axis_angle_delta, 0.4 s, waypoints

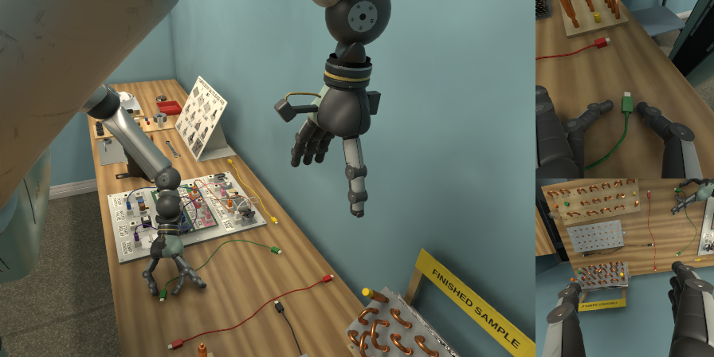R 541 -147 522, 0 0 -100, 0 100 0, 126, tips 0 -75 145, 23 74 147, 0 74 147, -23 74 147. L 289 174 19, -23 -71 -66, -93 36 -6, 33, tips 0 27 145, 23 -102 130, 0 -24 147, -23 -101 130. Base. Camera 262 -539 807, 34 78 -53, 92 -38 5

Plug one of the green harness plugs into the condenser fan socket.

right position: -0.1 0.0 0.0
left position: -0.1 0.1 -0.3; rotation: -0.08 -0.99 -0.12 0.1; gripper: 3.2; thumb: 0.0 -0.1 0.0; index: 0.0 0.0 0.0; middle: 0.0 -0.1 0.0; ring: 0.0 -0.2 -0.2
base: 0.0 0.0 0.0
